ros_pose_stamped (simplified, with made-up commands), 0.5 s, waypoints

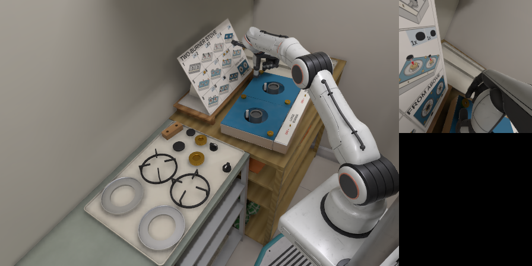R 804 -346 72, 0 0 -100, 25 -97 0, 18, tips 24 39 154, 25 94 157, 8 62 103, -14 58 90, -31 56 81. Base. Camera -77 595 942, 60 -36 -71, -58 -81 -8
pose: {position: {x: 0.8040, y: -0.3465, z: 0.0721}, orientation: {x: -0.992, y: -0.125, z: 0.000, w: 0.001}}
gripper: {position: 0.0178}
thumb: {thumb_x: 0.0238, thumb_y: 0.0389, thumb_z: 0.1544}
index: {index_x: 0.0246, index_y: 0.0939, index_z: 0.1566}
middle: {middle_x: 0.0085, middle_y: 0.0621, middle_z: 0.1030}
ring: {ring_x: -0.0144, ring_y: 0.0580, ring_z: 0.0902}
little: {little_x: -0.0313, little_y: 0.0563, little_z: 0.0809}
base: {forward: 0.0000, left: 0.0000, turn_left: 0.000}

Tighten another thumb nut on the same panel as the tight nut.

pose: {position: {x: 0.8041, y: -0.3469, z: 0.0875}, orientation: {x: -0.991, y: -0.131, z: -0.001, w: 0.001}}
gripper: {position: 0.0174}
thumb: {thumb_x: 0.0240, thumb_y: 0.0393, thumb_z: 0.1544}
index: {index_x: 0.0245, index_y: 0.0937, index_z: 0.1567}
middle: {middle_x: 0.0086, middle_y: 0.0619, middle_z: 0.1057}
ring: {ring_x: -0.0144, ring_y: 0.0569, ring_z: 0.0938}
little: {little_x: -0.0298, little_y: 0.0559, little_z: 0.0840}
base: {forward: -0.0001, left: -0.0005, turn_left: 0.000}
